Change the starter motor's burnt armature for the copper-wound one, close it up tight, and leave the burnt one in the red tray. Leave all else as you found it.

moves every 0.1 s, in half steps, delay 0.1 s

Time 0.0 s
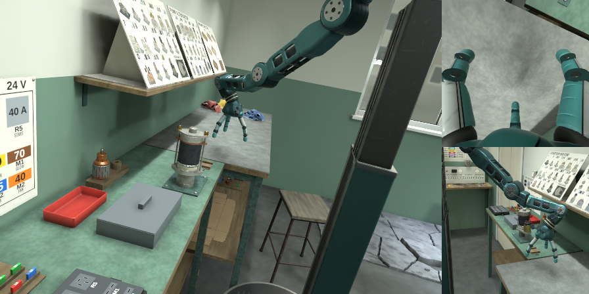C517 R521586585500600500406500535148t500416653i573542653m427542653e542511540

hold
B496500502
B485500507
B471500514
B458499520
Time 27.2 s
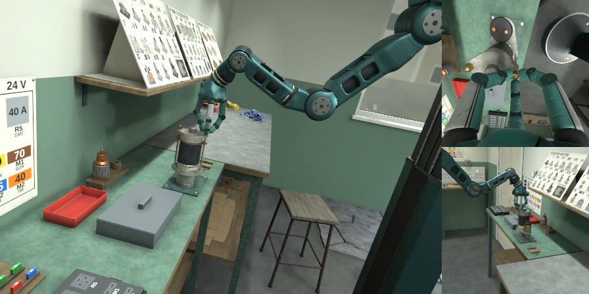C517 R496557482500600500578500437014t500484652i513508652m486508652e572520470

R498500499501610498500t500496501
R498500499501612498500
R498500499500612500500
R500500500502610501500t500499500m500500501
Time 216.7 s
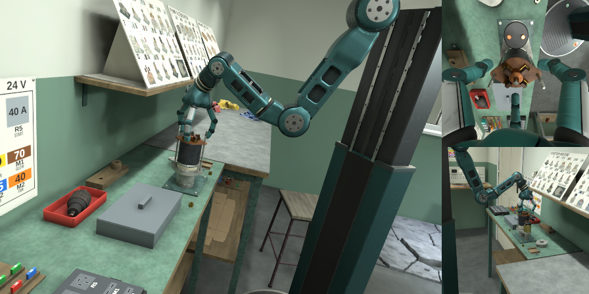C517 R484562485499600499576500435089t500448652i545526652m454527653e556535466

R500476500
R500490500
hold
hold
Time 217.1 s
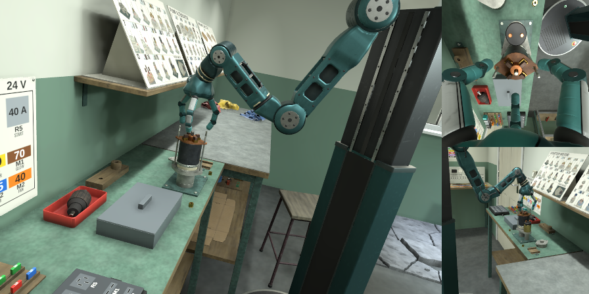C517 R484556485499600499576500435089t500448652i545526652m454527653e554534466

R497492512497502501500t500503500i497499500m502499500
R497486527t500509500i493496500m507496500
R495486552498504504500t500512500i489494500m510494500
R495492572498506506500t500512500i490494500m510494500
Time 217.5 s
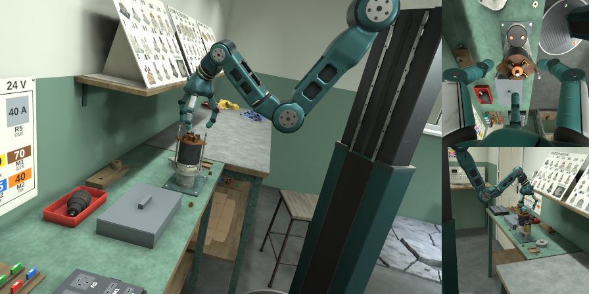C517 R484555487499600498575500434083t500451652i543525652m456526653e552533467

R495510583498506506500t500512500i490494500m511494500
R496532585499504506500t500512500i490494500m511494500
R495550583502504505500t500504500i493496500
R494562574503502503500t500504499i495497499m505497498
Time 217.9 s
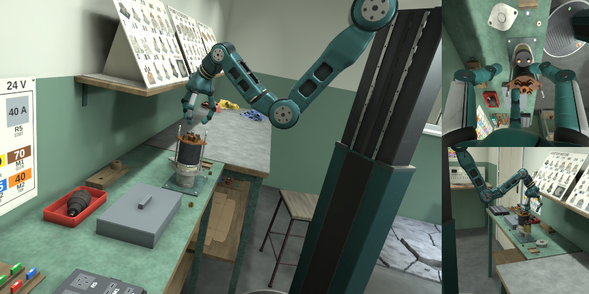C517 R483558506494600497572502431050t500468652i529517652m470517653e553532476

R489570565t500502500i499500500m502499500
R484578556504500502500t500501500m501499500
R481582550503498499500t500503499i496498499m505497499
R479586543502496494500t500501500i499500500m501499500
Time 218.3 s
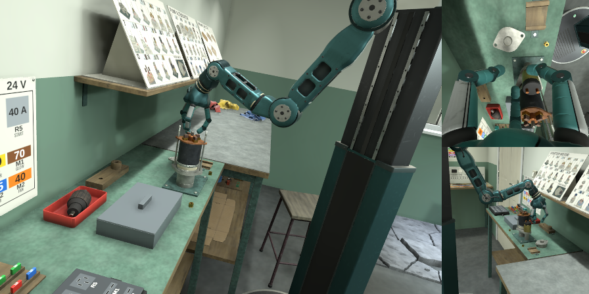C517 R480574520494600498572503431045t500470652i527516652m473515652e553531480

R481584535503494493500m501499500
R483580530504492495500t500504499i496498499m504498499
R489562521503494497500t500499500i501500500m500500501
R495540511503496497500t500503499i496498499m504498499
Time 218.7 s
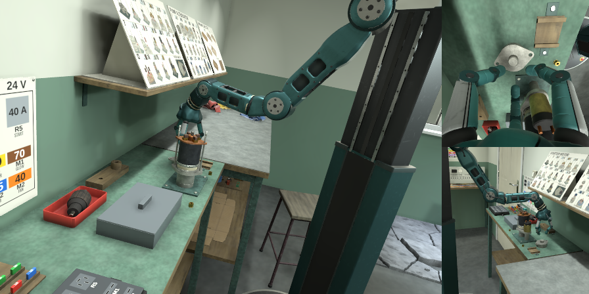C517 R477589527499600499575500434040t500472652i525515652m476514652e548528484

R498520504t500499501i501500501m498501501
Rt500501500i498499500m502499499
Rt500499501i501501501m498501501
hold
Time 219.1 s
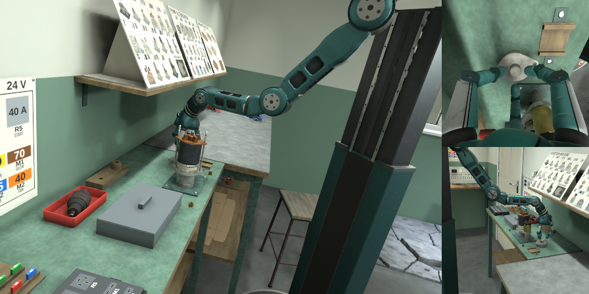C517 R476595529500600500576500435037t500473652i524514652m477513652e546526485

hold
R498506499
R498514499
R498524499
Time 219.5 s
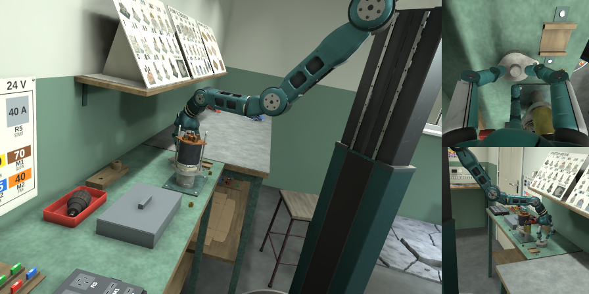C517 R476596528500600500576500435039t500472652i524514652m476514653e546526485

R501532498
R501528498
R501518498499500502500
R498508499
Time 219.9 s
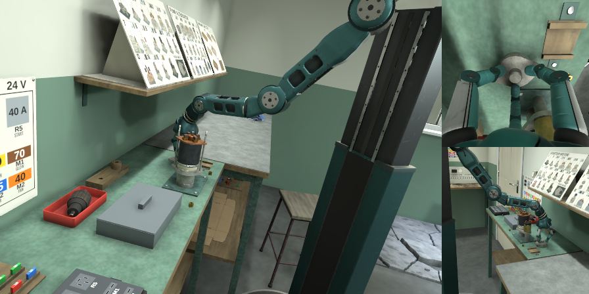C517 R476602528500600500576500435039t500472652i524514652m476514653e545525486

hold
R500502500
Rm499501500
Rt500503500i498499500m502499500
Rt500505500i496498500m504498500
